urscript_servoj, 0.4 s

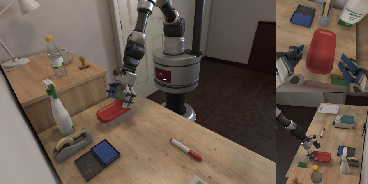R joints -16 42 102 -65 9 78, 635 130 89, 54 0 -84, 0 -100 0, 120. Torso joints 9. Camera 975 712 531, -54 -67 -51, -74 67 -9
servoj([-0.2708, 0.7370, 1.7854, -1.1356, 0.1583, 1.3576])
rq_move(0)
set_torso([0.009])

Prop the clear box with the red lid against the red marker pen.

servoj([-0.2693, 0.8204, 1.7795, -1.7889, 0.1534, 2.0135])
